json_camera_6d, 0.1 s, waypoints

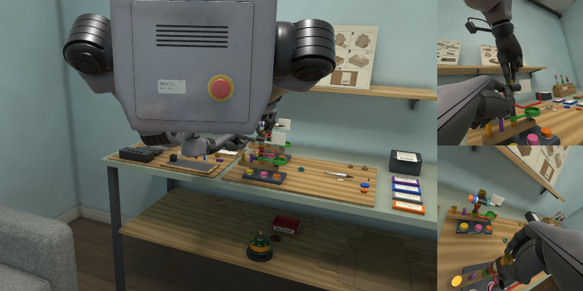R 174 -62 1498, -3 95 30, 89 -11 43, 18, tips 13 29 124, 22 63 125, 5 62 124, -12 43 55, -28 40 51. L 105 26 1467, 80 55 25, -42 80 -43, 0, tips 32 -78 95, 26 -106 124, 5 -40 64, -11 -37 59, -27 -36 54. Base. Camera 1377, 2 -95 -30
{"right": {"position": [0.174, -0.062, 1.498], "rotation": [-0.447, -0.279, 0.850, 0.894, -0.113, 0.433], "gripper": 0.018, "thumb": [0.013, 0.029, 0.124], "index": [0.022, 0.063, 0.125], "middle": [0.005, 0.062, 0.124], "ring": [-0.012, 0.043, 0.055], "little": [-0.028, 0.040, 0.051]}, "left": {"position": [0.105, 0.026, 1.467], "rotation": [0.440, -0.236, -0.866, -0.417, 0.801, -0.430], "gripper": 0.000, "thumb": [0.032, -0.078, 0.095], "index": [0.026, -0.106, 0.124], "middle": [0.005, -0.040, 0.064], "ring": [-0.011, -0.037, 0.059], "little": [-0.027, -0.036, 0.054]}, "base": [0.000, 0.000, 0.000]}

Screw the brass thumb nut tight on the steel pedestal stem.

{"right": {"position": [0.172, -0.063, 1.499], "rotation": [-0.452, -0.276, 0.848, 0.892, -0.113, 0.438], "gripper": 0.004, "thumb": [0.015, 0.034, 0.124], "index": [0.022, 0.060, 0.125], "middle": [0.005, 0.060, 0.124], "ring": [-0.012, 0.044, 0.055], "little": [-0.027, 0.039, 0.051]}, "left": {"position": [0.105, 0.025, 1.467], "rotation": [0.446, -0.233, -0.864, -0.418, 0.800, -0.432], "gripper": 0.000, "thumb": [0.032, -0.078, 0.095], "index": [0.026, -0.111, 0.121], "middle": [0.005, -0.040, 0.065], "ring": [-0.011, -0.037, 0.058], "little": [-0.027, -0.036, 0.054]}, "base": [0.000, 0.000, 0.000]}
